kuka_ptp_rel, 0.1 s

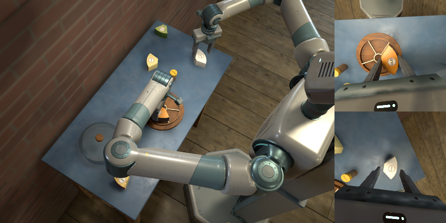R joints 90 52 -98 113 -93 83 -84, 554 -280 74, 0 0 -100, -57 -82 0, 72. L joints 92 33 -100 115 -93 81 93, 530 123 74, 0 0 -100, -19 98 0, 56. Torso joints 715. Camera 233 623 1255, 20 -40 -89, -82 -57 7

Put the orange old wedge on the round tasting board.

L: PTP_REL {A1 -0.45, A2 0.02, A3 -0.19, A4 -0.05, A5 -0.52, A6 -0.24, A7 0.01}
L: GRIP(52.9)
